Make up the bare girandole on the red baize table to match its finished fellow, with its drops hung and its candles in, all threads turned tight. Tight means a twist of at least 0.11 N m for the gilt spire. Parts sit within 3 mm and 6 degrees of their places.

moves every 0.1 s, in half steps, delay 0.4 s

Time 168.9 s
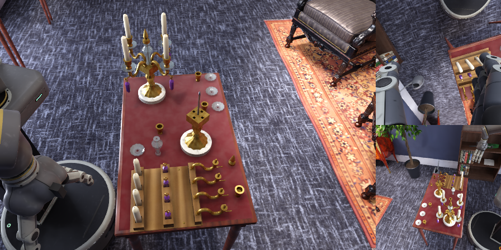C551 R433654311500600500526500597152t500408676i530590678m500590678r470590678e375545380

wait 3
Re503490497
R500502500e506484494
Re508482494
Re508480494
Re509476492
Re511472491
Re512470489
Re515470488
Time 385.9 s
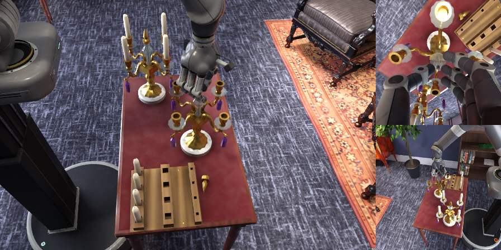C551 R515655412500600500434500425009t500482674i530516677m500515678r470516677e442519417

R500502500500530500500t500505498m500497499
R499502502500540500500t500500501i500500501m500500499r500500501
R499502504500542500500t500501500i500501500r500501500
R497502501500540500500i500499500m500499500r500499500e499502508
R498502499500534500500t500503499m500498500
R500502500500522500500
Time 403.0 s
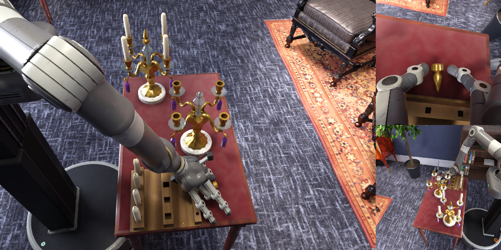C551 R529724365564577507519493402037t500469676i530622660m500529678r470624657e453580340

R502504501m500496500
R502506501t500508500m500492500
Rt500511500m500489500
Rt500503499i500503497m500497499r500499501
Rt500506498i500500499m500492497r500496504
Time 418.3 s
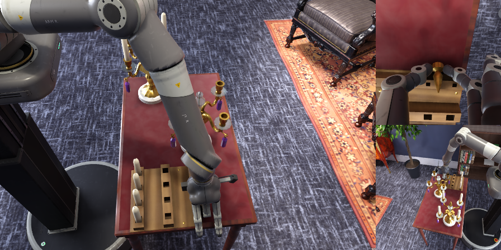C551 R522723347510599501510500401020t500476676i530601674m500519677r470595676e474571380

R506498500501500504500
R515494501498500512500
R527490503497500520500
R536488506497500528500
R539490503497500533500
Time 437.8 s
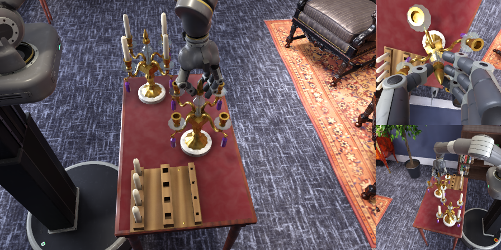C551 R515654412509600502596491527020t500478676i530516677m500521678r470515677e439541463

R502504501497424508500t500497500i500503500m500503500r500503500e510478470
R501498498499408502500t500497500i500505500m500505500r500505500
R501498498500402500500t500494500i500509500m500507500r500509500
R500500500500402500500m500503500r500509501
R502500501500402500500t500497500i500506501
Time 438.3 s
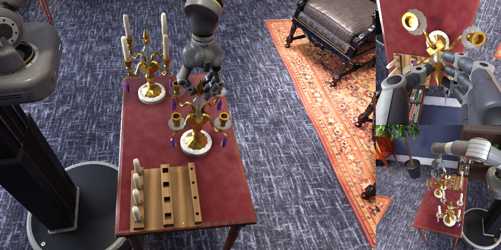C551 R516654412501600500596500527023t500476676i530516677m500522678r470516677e441544464

R500500500500404500500
R498500499500404500500
R500500500500404500500i500501500
R500498500498404499500
R500500500501402498500
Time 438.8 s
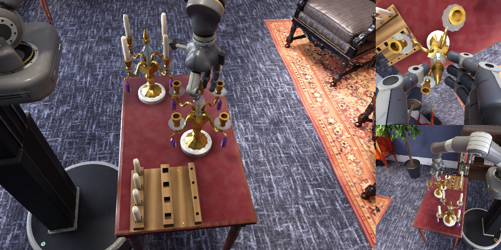C551 R516654412500600500534500594034t500470676i530526678m500527678r470526678e442539459

R498500499500402500500
R499500497498402499500
R502498501500402500500
R500500500500400500500
R500500500500398500500
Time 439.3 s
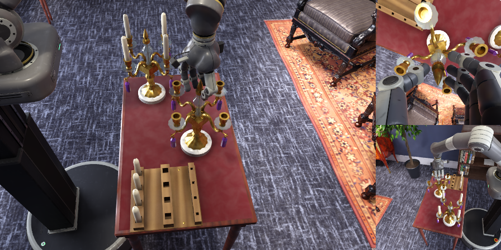C551 R516654412500600500453500588033t500470676i530527678m500527678r470526678e442535454

R498500499500400500500
R500498500500406500500
R500498500500412500500e499494491
R500500500500410500500
R499500502500404500500
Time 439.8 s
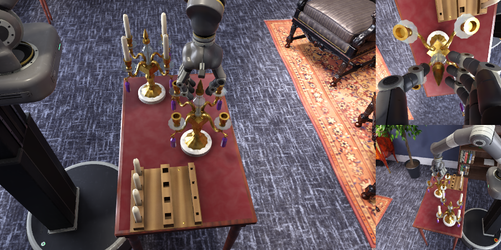C551 R516654412500600500400500502033t500470676i530527678m500527678r470526678e441531448

R500500500501400498500
R499500497501400498500
R500500500500398500500
R502498501500398500500
R500498500500398500500
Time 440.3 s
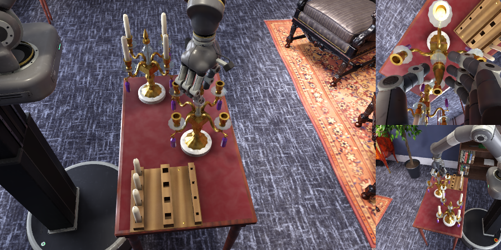C551 R516654412500600500437500422033t500470676i530527678m500527678r470526678e441528443

R498500499500400500500
R498500499500398500500
R500500500500398500500
R500500500500410500500t500508500i500492500m500495500r500495500
R500500500500430500500t500510500i500490500
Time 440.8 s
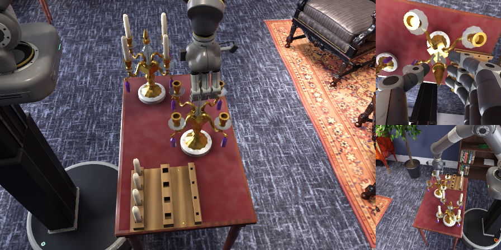C551 R516654412500600500531500405033t500470676i530527678m500527678r470526678e441524434

R500498500500454500500t500505500i500495500m500495500r500495500
Rt500505500i500495500m500494500r500495500
R501500498500498500500t500501500i500499500m500499500r500499500
Rt500505498i500498499m500498499r500499499
Rt500507497i500498499m500497498r500499499
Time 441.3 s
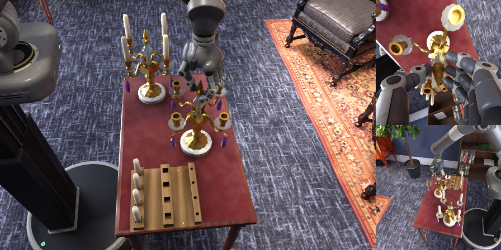C551 R516654412500600500591500458024t500476676i530520678m500523678r470523678e441521427

R500500500500524500500
R501500498500566500500t500507498i500498500m500496499r500498500
R501500498500596500500
R502500501500604500500r500499500
R502500501500604500500
R503500499500606500500
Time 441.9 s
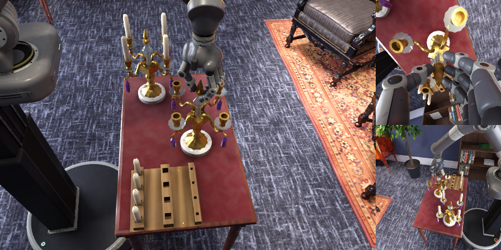C551 R515654412500600500591500459022t500477676i530517677m500523678r470520677e441521427

R503500499500606500500
R503500499500604500500
R501500498500604500500
R501500498500606500500m500495499r500499500
R501500498500606500500
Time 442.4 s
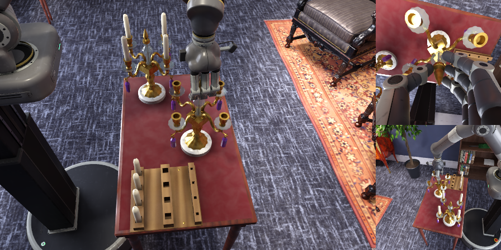C551 R515654412500600500514500401020t500479676i530515677m500522678r470518677e441524435

R501500498500604500500
R499500497500602500500
R499500497500602500500
R498500499500600500500
R498500499500598500500
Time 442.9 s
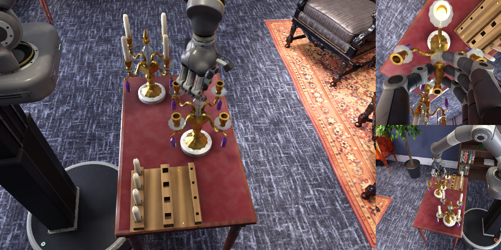C551 R516654412500600500424500435020t500479676i530515677m500522678r470518677e441528443

R498500499500598500500
R498500499500598500500
R498500499500598500500
R497500501502598501500
R497500501502598501500
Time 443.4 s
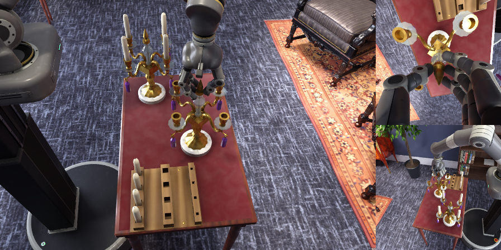C551 R516654412501600500402501518020t500479676i530515677m500522678r470517677e441532450

R497500501499598502500e502524526
R499500502499598502500e502530530
R499500502500596500500t500506498i500499500
R499500502501596498500
R499500502502596501500e502518518
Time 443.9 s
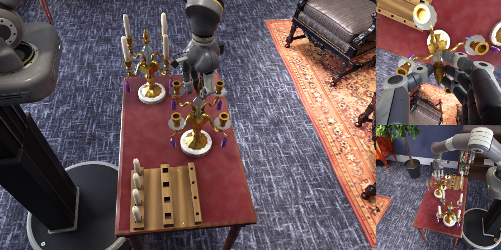C551 R516654412501600500466500594020t500479676i530515677m500522678r470517677e441536456

R501500503502594501500e505540534
R501502503500592500500e504540533
R501500503500594500500
R502500501500586500500
R502500501500570500500
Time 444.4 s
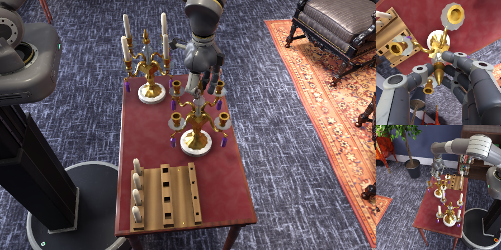C551 R515654412500600500556500583020t500479676i530515677m500522679r470517677e442543462

R501500503501540498500t500503499m500497499
R502500501501500498500t500501500m500499500
R502500501500460500500t500499500i500502500m500501500r500502500
R502500501500426500500t500497500i500503500m500503500r500503500e501498496
R503500499500408500500t500496500i500505500m500504500r500505500e500474477
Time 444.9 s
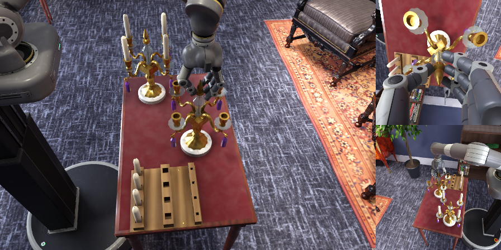C551 R515654412500600500599500515020t500479676i530515677m500522678r470517677e442548467

R501500498500404500500t500494499i500510500m500507499r500507500e498450455
R501498498500404500500t500494499m500503499r500506500
R501498498500402500500i500507501m500501500r500505501
R501500503498402499500t500498500
R499500502498404499500
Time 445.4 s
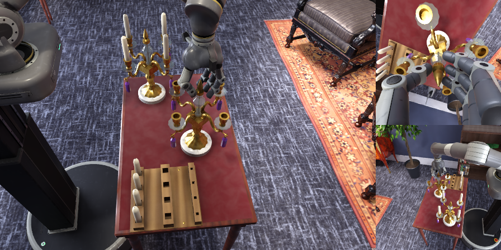C551 R515655412500600500583500556026t500475676i530517677m500524679r470520677e442546465

R499500497500404500500t500501500i500501500
R499500497500402500500
R500500500500402500500
R499500502500404500500
R500498500498404499500
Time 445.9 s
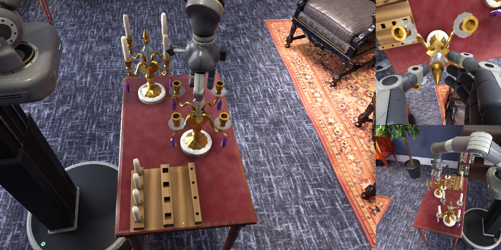C551 R516654412500600500504500600034t500470676i530526678m500527678r470526678e442539458

R500500500498402499500
R500500500500400500500
R500500500500398500500e500478468
R500500500500398500500
R500498500500404500500
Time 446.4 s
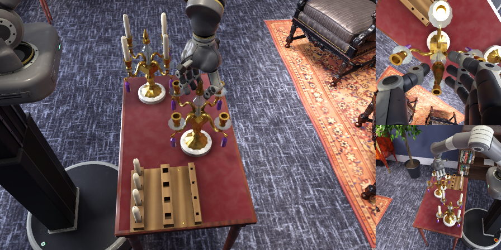C551 R516654412500600500428500569033t500470676i530527678m500527678r470526678e441534453

R500500500500412500500e498492487
R500500500500412500500
R500500500500406500500
R500498500500400500500
R498500499500398500500
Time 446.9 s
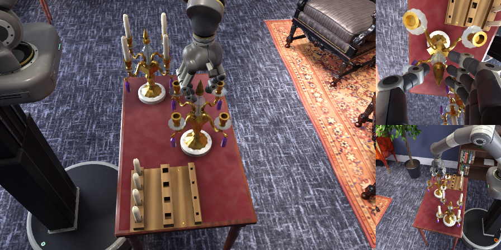C551 R516654412500600500404500471033t500470676i530527678m500527678r470526678e441529446

R500500500500398500500
R500500500500400500500
R500500500500398500500
R498498499500398500500
R500498500500398500500
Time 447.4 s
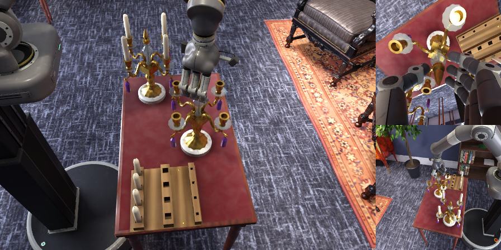C551 R516654412500600500457500410033t500470676i530527678m500527678r470526678e441526440

R500500500500400500500
R501500498500408500500t500507500i500495500m500494500r500495500
R500500500500428500500t500510500
R500498500502452501500i500495500m500494500r500494500
Rt500501500i500495500m500494500r500494500
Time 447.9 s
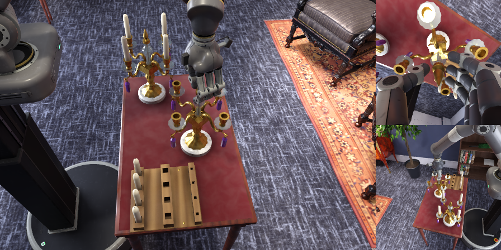C551 R516654412500600500560499420033t500470676i530527678m500527678r470526678e441523431

R501500498500496500500t500498500i500495500m500499500r500495500
Rt500503499i500500499m500498499r500499500
Rt500507498i500500499m500498498r500500499
Rt500509498m500497499r500499499
R500500500500506500500i500499500m500496499r500499499
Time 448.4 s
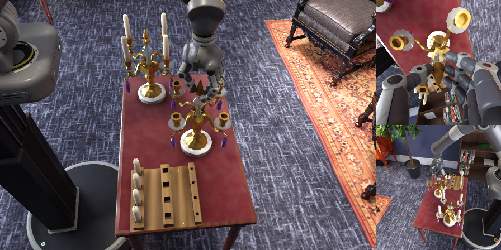C551 R516654412500600500594500466022t500477676i530522678m500522679r470521678e441521426

R501500498500542500500
R501500498500582500500t500506498
R502500501500602500500
R502500501500606500500
R503500499500606500500
R503500499500606500500
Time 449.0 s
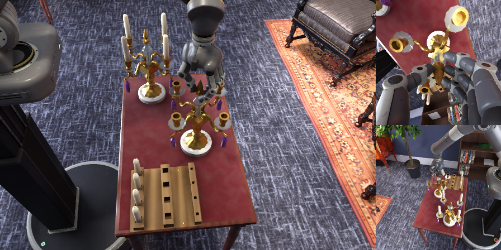C551 R515655412500600500589500454020t500478676i530519677m500522678r470518677e441522427

R503500499500604500500
R501500498500604500500
R501500498500606500500m500495498r500499500
R501500498500606500500
R501500498500604500500
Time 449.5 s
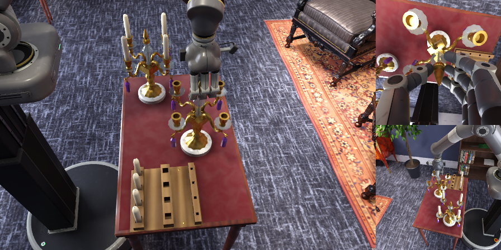C551 R515655412500600500509500400020t500478676i530519677m500522679r470518677e441524435

R501500498500602500500
R499500497500600500500
R499500497500600500500
R498500499500598500500
R498500499500598500500
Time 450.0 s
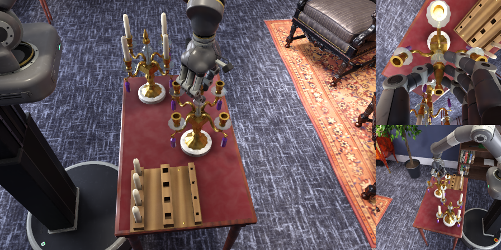C551 R516655412500600500421500439020t500478676i530519677m500522678r470517677e441528444

R498500499500600500500
R500500500500600500500
R498500499500598500500m500495499e504528533
R497498501502596501500
R499500502502596501500
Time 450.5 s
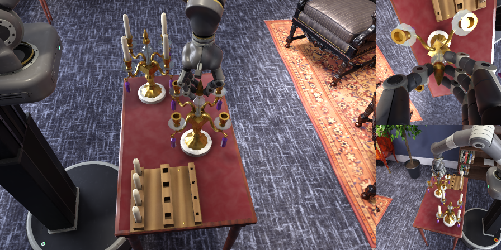C551 R516655412501600500405501531020t500478676i530519677m500522678r470517677e441533451

R500500500500594500500
R499500502500594500500
R499500502502594501500
R499500502502594501500
R499500502500596500500
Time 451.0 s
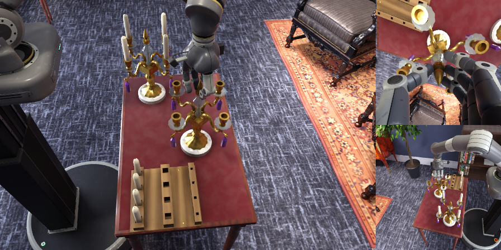C551 R516655412501600500461500592020t500478676i530519677m500522678r470517677e442538458

R501500503500596500500e503532528
R501500503500596500500e504548539
R501500503500594500500
R502500501502584501500e503516510
R502500501502568501500
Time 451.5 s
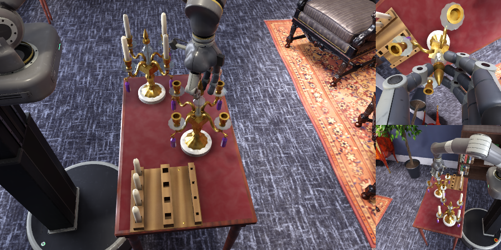C551 R515655412500600500549500587020t500478676i530519677m500522679r470517677e442542461

R502500501500538500500t500503499m500497499
R502500501500498500500t500499500m500499500
R502500501500456500500t500498500i500502500m500502500r500502500
R500500500500422500500t500497500i500503500m500503500r500503500
R500500500500408500500t500497500i500505500m500505500r500505500
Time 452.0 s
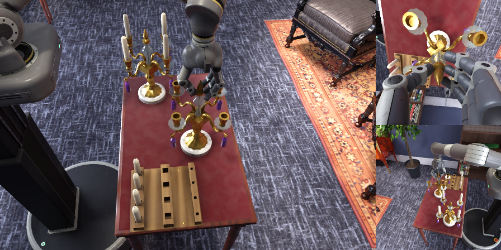C551 R515655412500600500599500514020t500478676i530519677m500521679r470517677e442549467

R499500497500404500500t500495500i500506501m500505500r500508501e497458465
R501500498500402500500t500495500e497446454
R501498498500402500500t500497500r500505501
R500498500500402500500i500502500m500500499r500503500
R499500502500402500500
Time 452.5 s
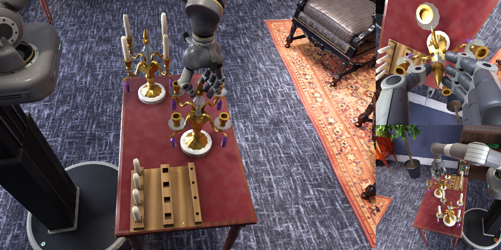C551 R515655412500600500582500557026t500475676i530521677m500524679r470519677e442548466

R498500499498404499500
R501500498501404498500
R500498500500404500500
R500500500500404500500
R500500500500404500500
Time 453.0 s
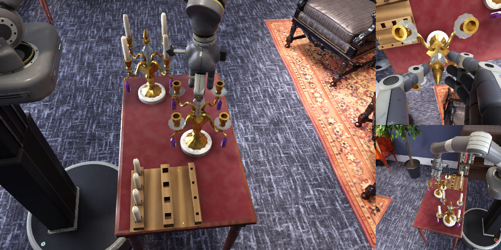C551 R516655412500600500502500600033t500471676i530526678m500527678r470526678e442539458

R500500500500402500500
R500498500500402500500
R500500500498402499500
R500500500501400498500
R498498499500404500500
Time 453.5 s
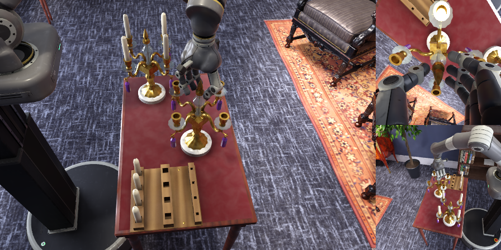C551 R515655412500600500421500561033t500471676i530527678m500527678r470527678e442535453

R499500497500412500500
R500500500500412500500e500492487
R499500502500404500500
R499500502500400500500
R500500500500400500500
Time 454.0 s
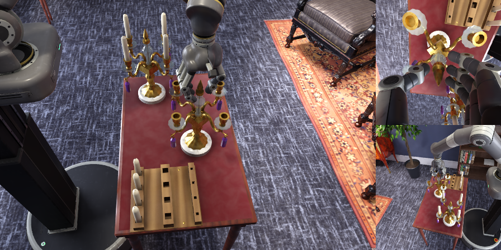C551 R515655412500600500404500471033t500471676i530527678m500527678r470527678e441530447

R501498498500398500500
R500498500500398500500
R500500500501398498500
R498500499500400500500
R500498500500400500500
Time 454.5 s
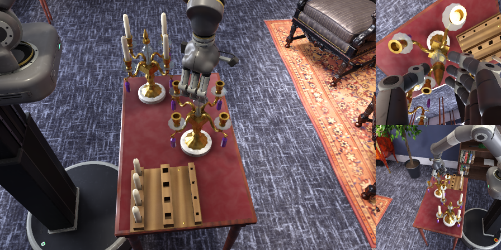C551 R516655412500600500465500406033t500471676i530527678m500527678r470527678e442527441

R500500500500398500500
R500500500500408500500t500506499i500495500m500493500r500493500
R500500500500428500500m500490500r500490500
R500500500500452500500t500506500m500495500r500495500
R500500500500478500500t500505500i500495500m500499500r500495500
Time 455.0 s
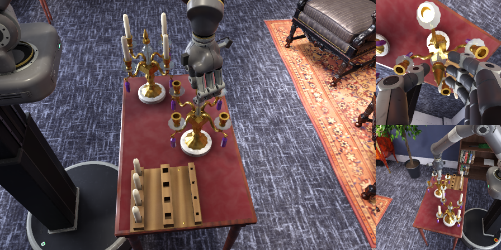C551 R516655412500600500559500419033t500471676i530527678m500527678r470527678e441523432

Rt500499500i500495500m500501500
Rt500501500i500499500m500499500r500501500
Rt500503499m500497499r500500499
R500500500500522500500t500507498i500500499m500495499r500499499
R500500500500564500500
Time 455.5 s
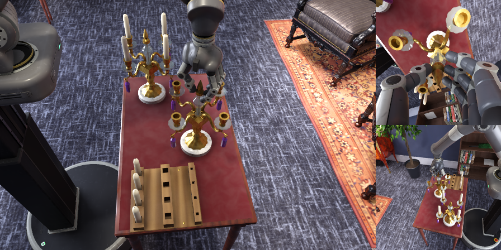C551 R516655412500600500594500466023t500476676i530522678m500522678r470520678e442521427

R500500500500594500500r500498500
R500500500500604500500i500499500m500496499
R501500498500604500500
R501500498500604500500m500495499r500499500
R500500500500606500500
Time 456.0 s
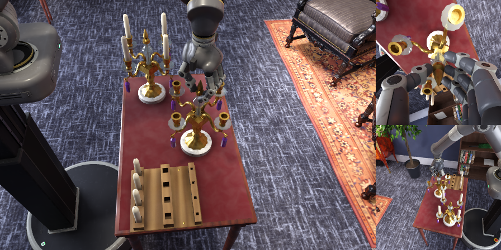C551 R515655412500600500588500453021t500477676i530519677m500521678r470518677e442522429

R500500500500606500500
R501500498500604500500
R501500498500604500500
R498500499500604500500m500495498
R498500499500602500500
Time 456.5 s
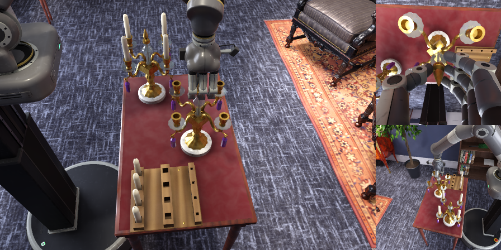C551 R516655412500600500498500400020t500478675i530518677m500521678r470516677e441525438

R498500499500600500500
R500500500500600500500
R500500500500600500500
R498500499500600500500
R498500499500600500500
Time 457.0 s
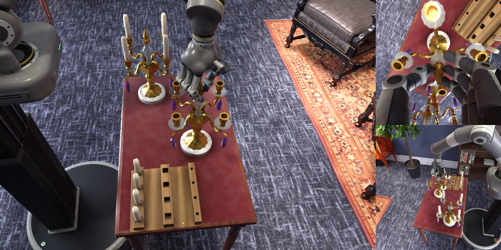C551 R516655412500600500415500448020t500478675i530518677m500521678r470516677e442529446

R500500500500600500500e501526534
R500500500500598500500
R500500500500596500500
R500500500500596500500
R500500500500596500500
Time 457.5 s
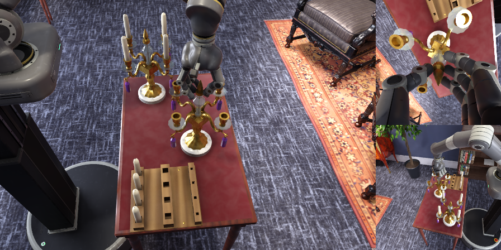C551 R516655412500600500409500541020t500478675i530518677m500521678r470516677e442534453

R499500502500596500500
R500500500500596500500
R500500500503594499500
R499500502503594499500e499516515
R500500500500596500500e502538532
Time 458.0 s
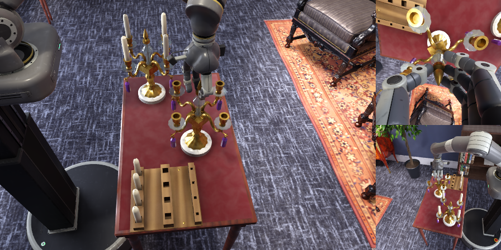C551 R516655412500600500479500598020t500478675i530518677m500521678r470516677e442539459

R500500500499596502500e504544537
R501500503500594500500
R500500500500592500500
R500500500502578501500
R502500501500554500500t500504499m500496499
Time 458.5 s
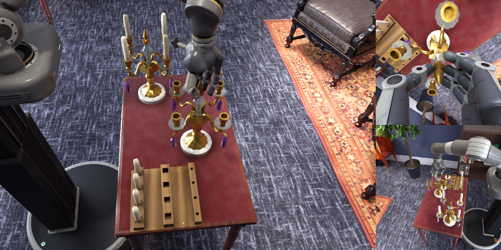C551 R515655412501600500566500575020t500478675i530518677m500521678r470516677e442545464

R500500500500516500500t500501500m500499500e499506504
R500500500500476500500t500499500i500501500m500501500r500501500
R502500501500440500500t500498500i500503500m500502500r500503500
R502500501500416500500t500496500i500504500m500503500r500504500
R501500498500408500500t500496500i500505500m500505500r500505500
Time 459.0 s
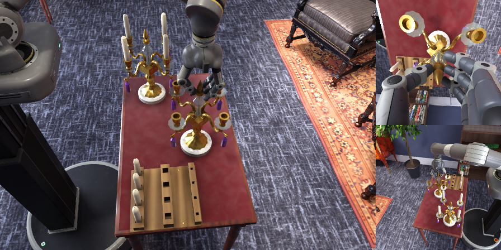C551 R515655412500600500600500508020t500478675i530518677m500521678r470516677e442549467

R499500497500408500500t500495500i500506501m500504500r500508501e499472478
R500500500500404500500e496460467
R500498500500402500500t500498500
R500498500500402500500i500502500r500503500
R500500500500402500500
